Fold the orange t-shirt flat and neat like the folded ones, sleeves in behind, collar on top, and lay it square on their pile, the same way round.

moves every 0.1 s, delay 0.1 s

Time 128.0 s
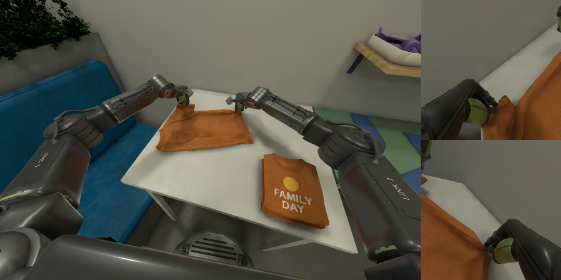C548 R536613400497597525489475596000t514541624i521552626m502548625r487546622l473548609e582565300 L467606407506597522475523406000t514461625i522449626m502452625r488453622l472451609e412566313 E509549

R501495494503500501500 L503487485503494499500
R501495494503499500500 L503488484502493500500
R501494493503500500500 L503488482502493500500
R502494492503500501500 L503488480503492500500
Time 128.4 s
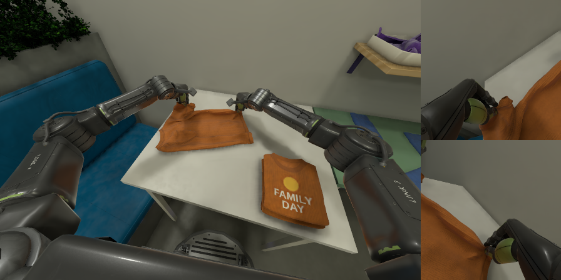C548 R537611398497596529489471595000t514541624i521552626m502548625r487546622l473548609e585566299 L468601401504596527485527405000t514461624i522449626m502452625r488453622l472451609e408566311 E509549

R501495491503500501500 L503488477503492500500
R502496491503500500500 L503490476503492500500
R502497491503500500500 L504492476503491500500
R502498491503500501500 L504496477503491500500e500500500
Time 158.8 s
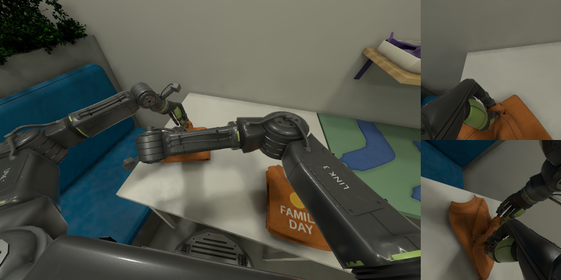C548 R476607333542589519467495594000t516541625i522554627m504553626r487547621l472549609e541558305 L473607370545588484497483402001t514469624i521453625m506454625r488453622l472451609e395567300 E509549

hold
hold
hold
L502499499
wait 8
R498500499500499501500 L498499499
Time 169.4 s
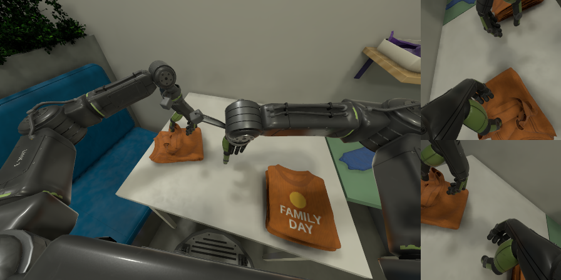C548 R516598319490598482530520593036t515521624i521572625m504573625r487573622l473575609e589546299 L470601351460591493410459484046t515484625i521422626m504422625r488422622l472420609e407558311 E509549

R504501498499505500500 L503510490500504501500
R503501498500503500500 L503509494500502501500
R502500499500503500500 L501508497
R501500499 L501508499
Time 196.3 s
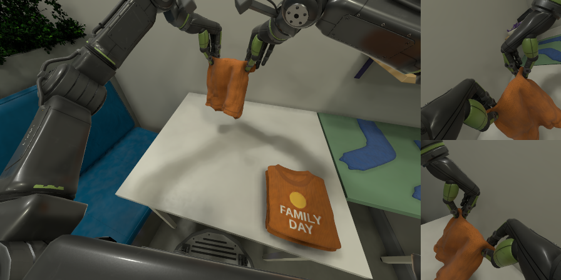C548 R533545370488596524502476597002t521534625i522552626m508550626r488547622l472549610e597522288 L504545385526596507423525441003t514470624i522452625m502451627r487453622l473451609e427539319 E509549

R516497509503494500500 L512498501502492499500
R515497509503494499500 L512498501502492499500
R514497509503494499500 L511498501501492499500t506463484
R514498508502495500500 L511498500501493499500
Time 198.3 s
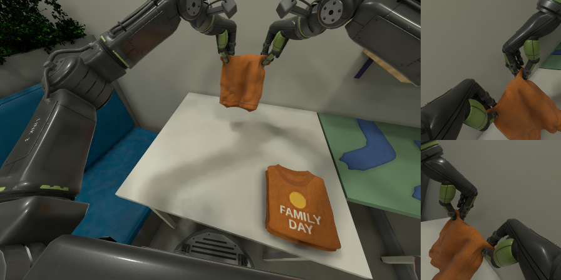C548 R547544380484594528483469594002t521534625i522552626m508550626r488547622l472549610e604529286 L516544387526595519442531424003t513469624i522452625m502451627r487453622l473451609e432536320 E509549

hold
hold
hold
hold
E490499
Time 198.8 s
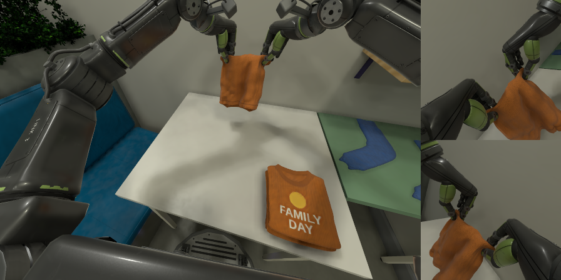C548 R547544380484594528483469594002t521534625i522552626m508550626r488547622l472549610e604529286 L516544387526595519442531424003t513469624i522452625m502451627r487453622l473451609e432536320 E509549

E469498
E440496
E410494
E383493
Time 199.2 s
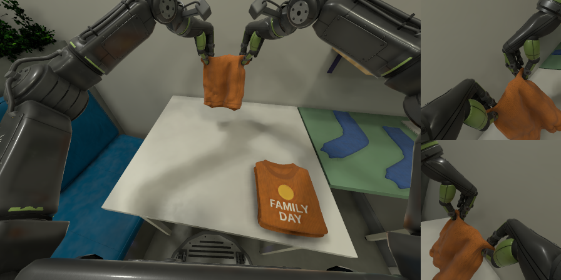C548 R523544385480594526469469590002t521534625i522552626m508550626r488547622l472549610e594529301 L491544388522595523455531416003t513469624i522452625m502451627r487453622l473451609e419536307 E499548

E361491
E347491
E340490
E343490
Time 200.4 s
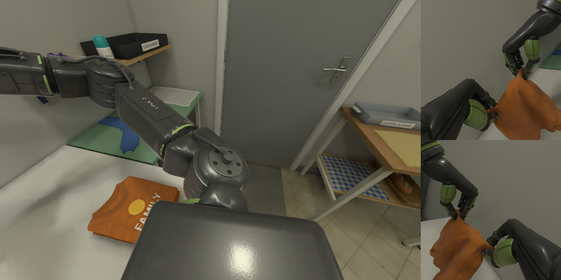C543 R351546272472595483407469480002t521534625i522552626m508550626r488547622l472549610e443531332 L343546241480595525577531444003t513469624i522452625m502451627r487453622l473451609e413538159 E417543

hold
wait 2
E502500
E514501
E538503
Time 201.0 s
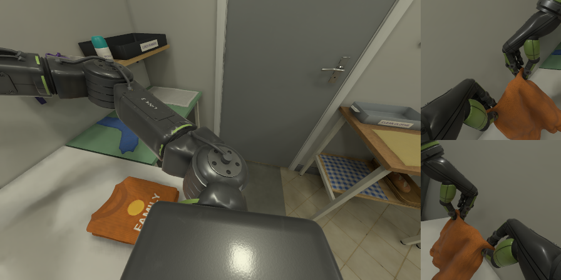C543 R351546272472595483407469480002t521534625i522552626m508550626r488547622l472549610e443531332 L343546242480595525577531444003t513469624i522452625m502451627r487453622l473451609e413538159 E417543

E569505
E600507
E625509
E644510
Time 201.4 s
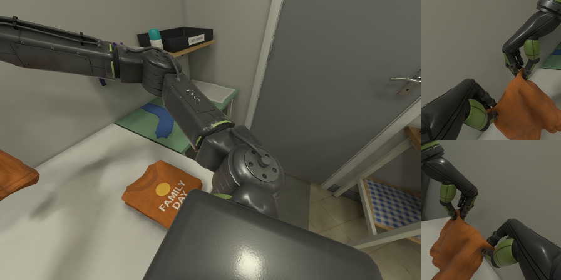C544 R371546317468595493405469510002t521534625i522552626m508550626r488547622l472549610e477530345 L355546290489595530556531423003t513469624i522452625m502451627r487453622l473451609e396537189 E435544

E654510
E654510
E646510
E628509
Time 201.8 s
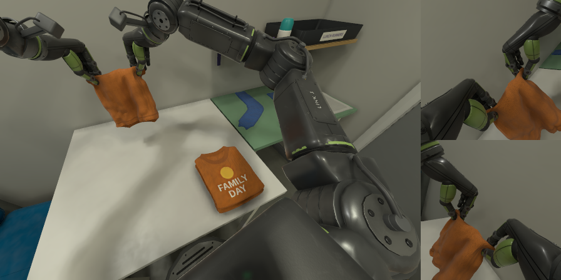C546 R452545379471595514432469566002t521534625i522552626m508550626r488547622l472549610e553530335 L423545367510595531497531405003t513469624i522452625m502451627r487453622l473451609e393536263 E473547

E603507
E571505
hold
hold
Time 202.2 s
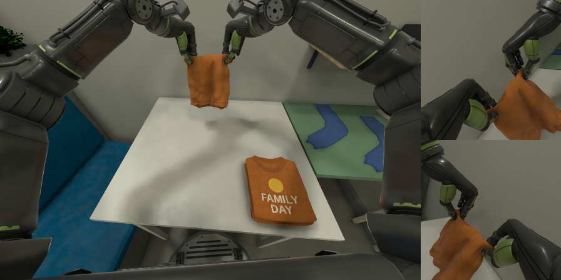C548 R519544385479595525466469589002t521534624i522552626m508550626r488547622l472549610e592529303 L487544388522595524457531415003t513469624i522452625m502451627r487453622l473451609e417536306 E498549

hold
hold
hold
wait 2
B499499500
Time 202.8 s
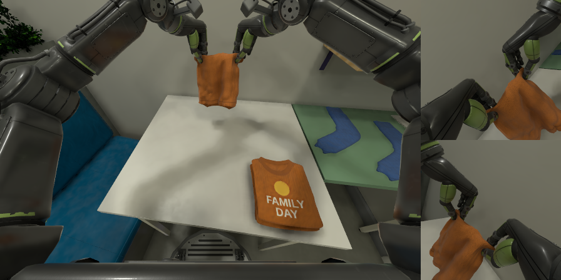C548 R524544385480595526469469590002t521534624i522552626m508550626r488547622l472549610e595529300 L493544388523595523454531417003t513469624i522452625m502451627r487453622l473451609e419536308 E500549

B493495500
B484488500
B475481500
B467474500
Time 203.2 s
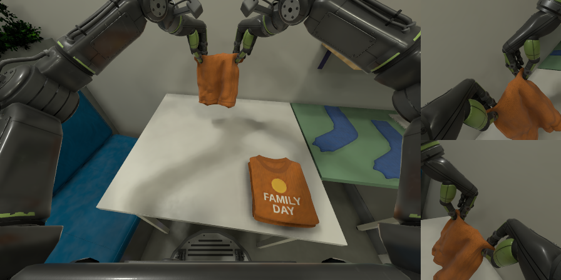C549 R524545384481595525469470590002t521534624i522552626m508550626r488547622l472549610e595529300 L493545387523595522454531417003t513469624i522452625m502451627r487453622l473451609e419535308 E500549

B461469500
L502499498 B455465500
B452462500
B450460500
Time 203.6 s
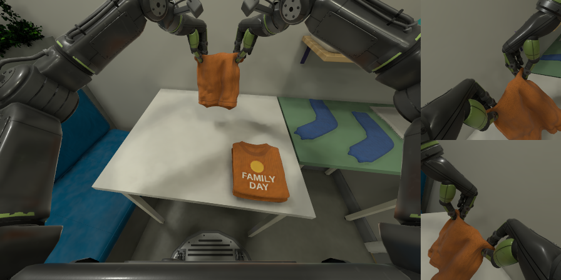C548 R524544384480595526469469590002t521534624i522552626m508550626r488547622l472549610e593529302 L493544387523595523454531417003t513469624i522452625m502451627r487453622l473451609e417535311 E500549

R500499499 B449461500
B451462500
B454464500
B458468500
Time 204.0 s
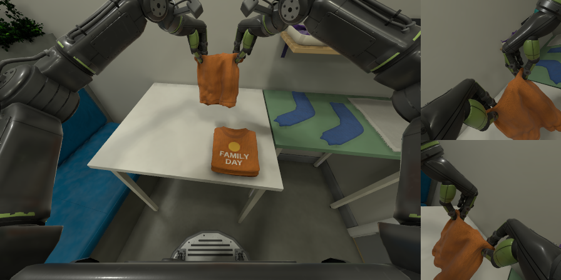C548 R524544385480595526469469590002t521534624i522552626m508550626r488547622l472549610e594529301 L493544388523595523454531417003t513469624i522452625m502451627r487453622l473451609e419536309 E500549

B464473500
B472478500
B481484500
B490492500
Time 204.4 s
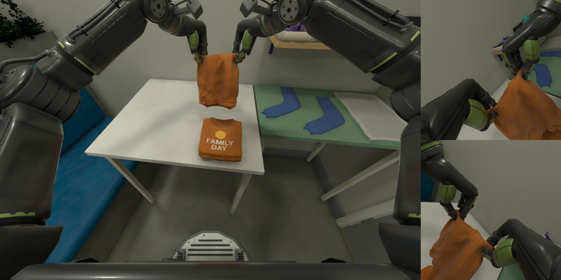C548 R524544385480594526469469590002t521534624i522552626m508550626r488547622l472549610e593529303 L493544389522595523454531417003t513469624i522452625m502451627r487453622l473451609e418536311 E500549

hold
hold
hold
hold
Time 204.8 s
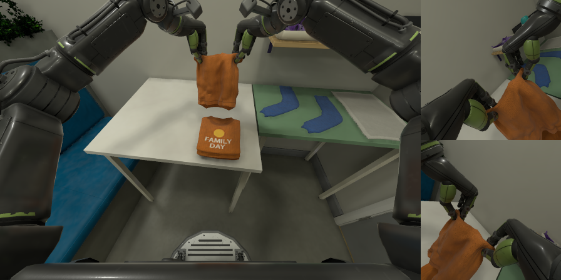C548 R524545385480595525469469590002t521534624i522552626m508550626r488547622l472549610e594529300 L492544388523595523454531417003t513469624i522452625m502451627r487453622l473451609e420536308 E500549

hold
hold
hold
hold
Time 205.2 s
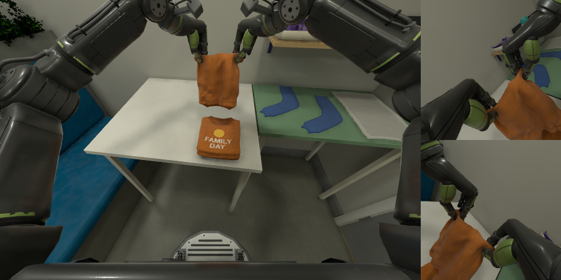C548 R524544385480595526469469590002t521534624i522552626m508550626r488547622l472549610e595529300 L493544388523595523454531417003t513469624i522452625m502451627r487453622l473451609e419536309 E500549

hold
hold
hold
hold
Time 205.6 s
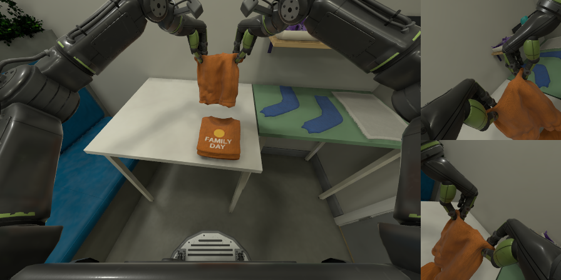C548 R524544385480595526469469590002t521534624i522552626m508550626r488547622l472549610e595529300 L493544388523595523454531417003t513469624i522452625m502451627r487453622l473451609e419536308 E500549

hold
hold
hold
hold
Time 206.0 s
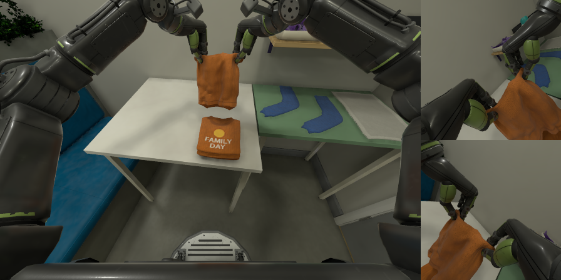C548 R524544385480595526469469590002t521534624i522552626m508550626r488547622l472549610e595529300 L493544388523595523454531417003t513469624i522452625m502451627r487453622l473451609e419536308 E500549

hold
hold
hold
hold
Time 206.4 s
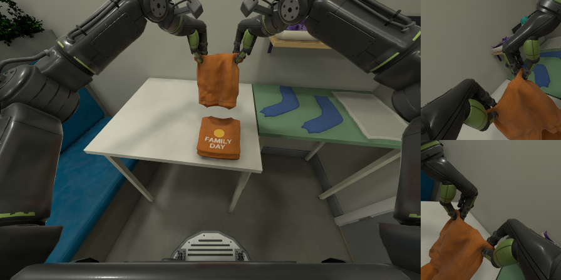C548 R524544385480595526469469590002t521534624i522552626m508550626r488547622l472549610e595529300 L493544388523595523454531417003t513469624i522452625m502451627r487453622l473451609e419536308 E500549

hold
hold
hold
hold
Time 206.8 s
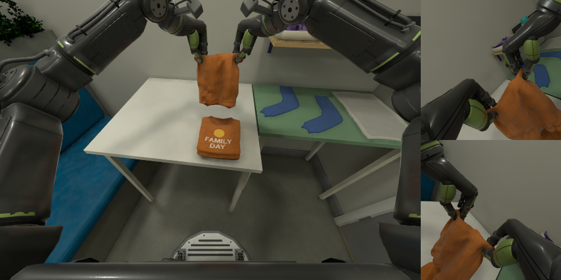C548 R524544385480595526469469590002t521534624i522552626m508550626r488547622l472549610e595529300 L493544388523595523454531417003t513469624i522452625m502451627r487453622l473451609e419536308 E500549

hold
hold
hold
hold
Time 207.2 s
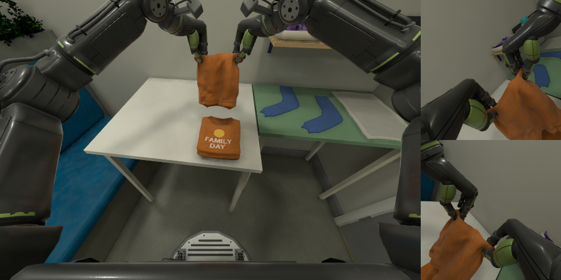C548 R524544385480595526469469590002t521534624i522552626m508550626r488547622l472549610e595529300 L493544388523595523454531417003t513469624i522452625m502451627r487453622l473451609e419536308 E500549

hold
hold
hold
hold
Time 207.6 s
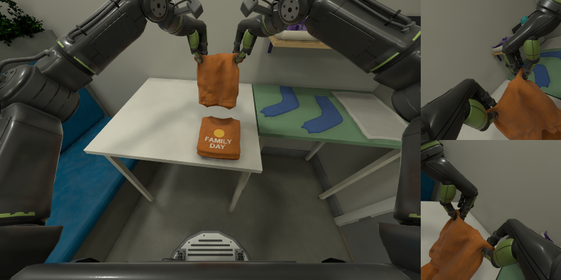C548 R524544385480595526469469590002t521534624i522552626m508550626r488547622l472549610e595529300 L493544388523595523454531417003t513469624i522452625m502451627r487453622l473451609e419536308 E500549

hold
hold
hold
R503500504501501500500 L503501504
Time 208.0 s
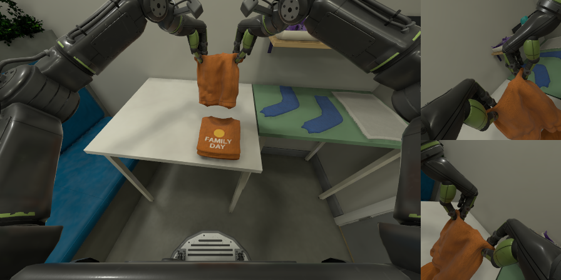C548 R524544385480595526469469590002t521534624i522552626m508550626r488547622l472549610e595529300 L493544388523595523454531417003t513469624i522452625m502451627r487453622l473451609e419536308 E500549

R506502509501502500500 L506503509501501500500
R508505511501502500500 L508505511501500499500
R508505511501502501500 L507505510501499499500
R507505509 L507505509501499500500
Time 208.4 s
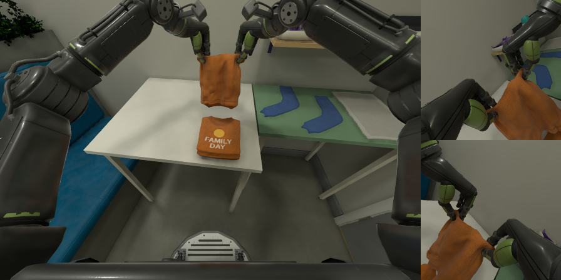C548 R527546389481594527471468590002t521534624i522552626m508550626r488547622l472549610e594530301 L495546392523594524454532417003t513469624i522452625m502451627r487453622l473451609e423537310 E500549

R506505507502501500500 L506506508501498500500
R504506506502501500500 L505507506501498499500
R503507505 L503507504501499499500
R502507502501501500500 L501507502
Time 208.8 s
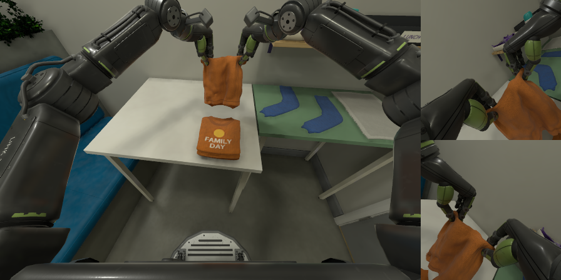C548 R529549393480594529473466590002t521534624i522552626m508550626r488547622l472549610e594532301 L498549396523594525456533416003t513469624i522452625m502451627r487453622l473451609e427538311 E500549

R500508500 L500508500502500499500
R499509498501500500500 L500509498
R499510498 L499510497
R500511497501500501500 L499510497
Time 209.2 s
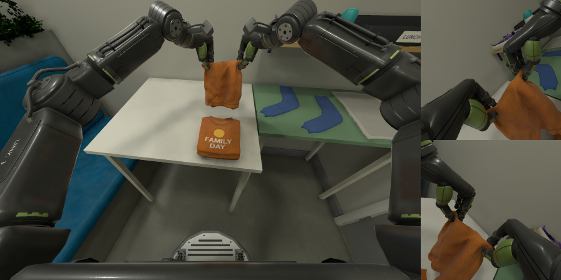C548 R530553393481593530474465590002t521534624i522552626m508550626r488547622l472549610e595535301 L499554396524593527456535417003t513469624i522452625m502451627r487452622l473451609e426541311 E500549

R500512496 L499512496
R500512495 L499512495501500499500
R498511494501500500500e504503498 L499511494
R498511492 L498511491
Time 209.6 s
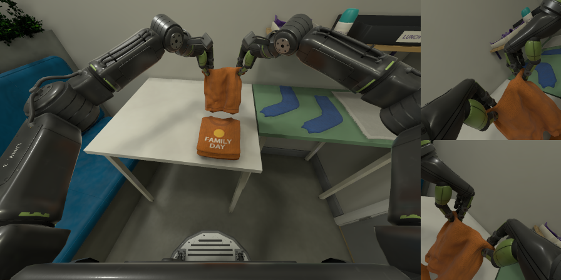C548 R530559392480593531474464590002t521534624i522552626m508550626r488547622l472549610e598538301 L498559395525593528457536417003t513469624i522452625m502451627r487452622l473451609e423544311 E500549

R499510488 L498511488e490505497
R498510484 L498510484501500500500e487504496
R498510481501500500500 L498509481e484506494
R498510480 L497510480
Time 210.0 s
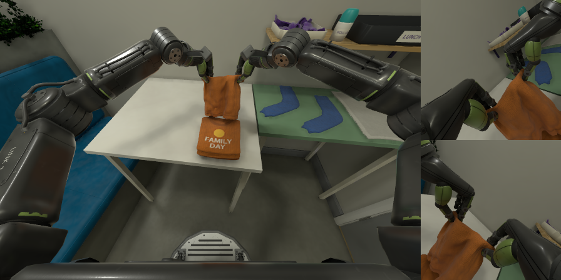C548 R529564387480593532474463589002t521534624i522552626m508550626r488547622l472549610e601539299 L498564390525593529456537418003t513469624i522452625m502451627r487452622l473451609e418547309 E500549

R498511480 L497512479
R498512480 L497512480500500499500
R498512481501500500500 L497512481501500499500
R497512481 L497512481
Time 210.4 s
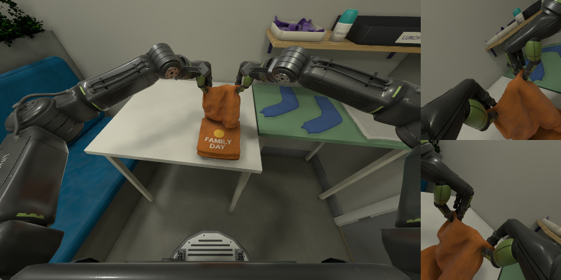C548 R528570378480592533474462589002t521534624i522552626m508550626r488547622l472549610e606542296 L497570381525592529457538418003t513469624i522452625m502451627r487452622l473451609e412551307 E500549

R498513480 L498513480
R498513480501499500500 L498513480
R498513481 L497513480501500499500
R498513481t499537482 L498513481e489509493
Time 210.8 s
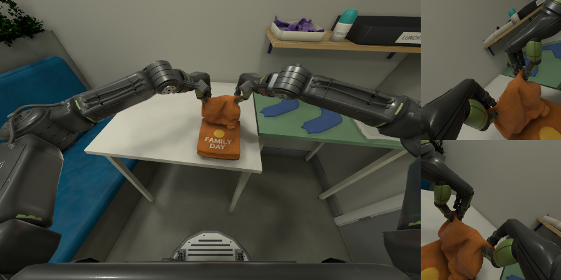C548 R528576371479592534474461588002t521534624i522552626m508550626r488547622l472549610e610546293 L496576374525592530457538418003t513469624i522452625m502451627r487452622l473451609e406555304 E500549

R498513481501500500500 L497513481e491507494
R498513481e505507494 L498512481501500500500e492509494
R498513481e505506495 L498512481e492509494
R498512481501500501500e505507495 L498512481501500499500e491508493
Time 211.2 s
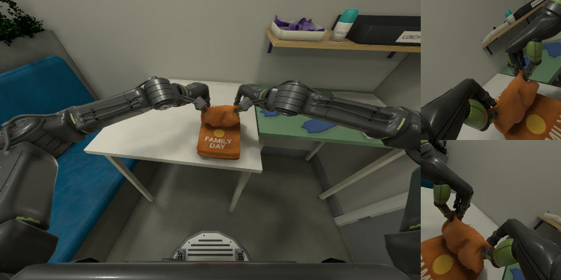C548 R527582362479591535474460588002t521534624i522552626m508550626r488547622l472549610e612549290 L495582365526591531457540419003t513469624i522451625m502451627r487452622l473451609e402559301 E500549

R498513482 L497513482
R498512482501500500500 L498512482
R498512483501500500500 L498511482501500500500
R498511483501500500500 L498511482501500499500
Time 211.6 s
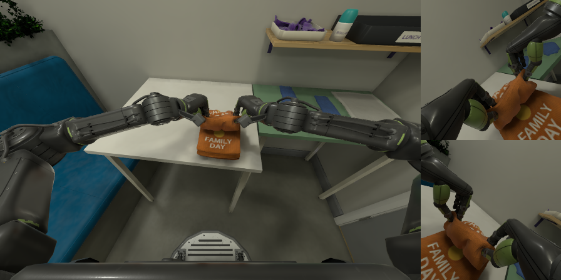C548 R526588354478590537474458587002t521534624i522552626m508550626r488547622l472549610e615553288 L495588357527591532457541419003t513469624i522451625m502451627r487452622l473451609e399563298 E500549

R499511483501500500500 L498511483501500499500
R498510484501500500500 L497509484
R498510485501500500500 L498509485501500500500
R498509486 L498509486
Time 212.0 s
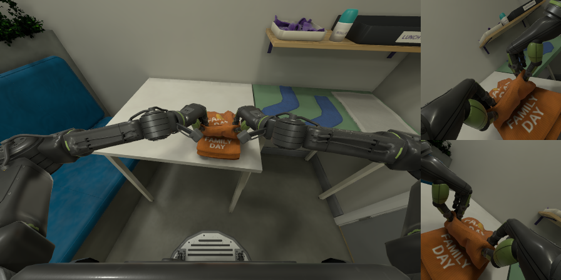C548 R525593347478590538474457586002t521534624i522552626m508550626r488547622l472549610e616557286 L494593350528590534458543420003t513469624i522451625m502451627r487452622l473451609e396567295 E500549

R499508487501500500500 L498508487501500499500
R499507488 L499507488
R499506488e501503498 L499506489
R499506490501500501500e501502498 L499505489
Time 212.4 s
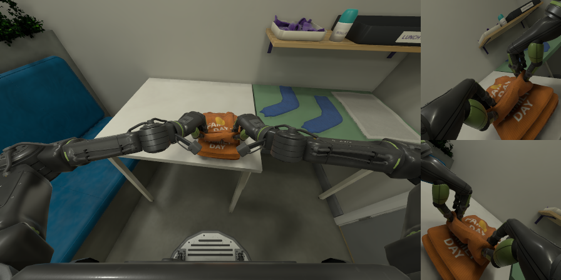C548 R525597342478589539474456586002t521534624i522552626m508550626r488547622l472549610e617560285 L493597345529589535458544421003t513469624i522451625m502451627r487452622l473451609e394571293 E500549

R499505490 L499505490501500500500
R499505491 L499505491
R499504492 L498504492
R499502495
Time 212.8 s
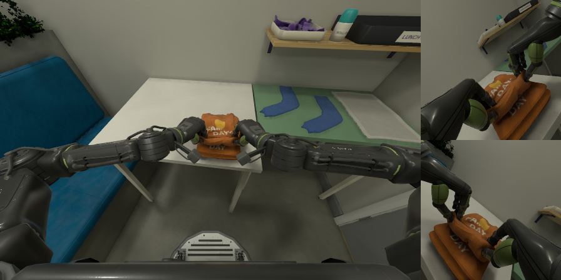C548 R524599338477589540475455585002t521534624i522552626m508550626r488547622l472549610e617562284 L493599341528589536458545421003t513469624i522451625m502451627r487452622l473451609e393573291 E500549

hold
L500499499
hold
R500499499
hold
L499500499
R501499499
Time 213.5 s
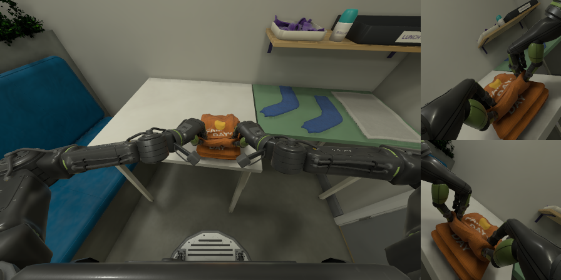C548 R524600338477589540475455586002t521534624i522552626m508550626r488547622l472549610e617562283 L493599341528589536458545421003t513469624i522451625m502451627r487452622l473451609e393574291 E500549

hold
hold
hold
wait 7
R500500499504500501500 L499500498503499498500
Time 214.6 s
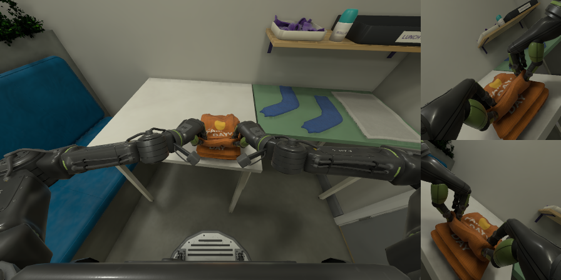C548 R525600338477589540475455586002t521534624i522552626m508550626r488547622l472549610e618562283 L493600341528589536458545421003t513469624i522451625m502451627r487452622l473451609e393574290 E500549

R500501497507500502500 L499500497507499496500
R500502495509500502500 L499501495509500495500e494511489
R500502495510501503500 L499501495509500495500e494512488
R500503495511501503500 L498502496510500494500
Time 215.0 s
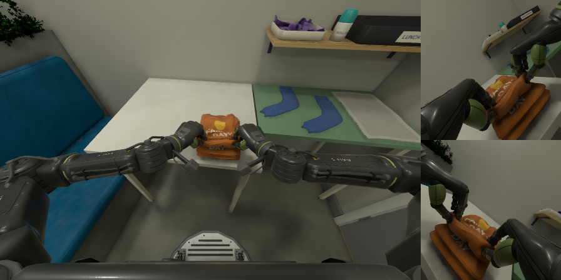C548 R524600337475584548476447581002t521535624i522553626m508550626r488547622l472549610e618566281 L493600340532584543461553425003t514469624i522451625m502451627r487452622l473451609e391578287 E500549

R501503496512500503500 L499502496511500494500
R501503495513500503500 L499503495511500494500
R500503495513500504500 L498502495511500494500
R500503495512500504500 L498503495511500494500
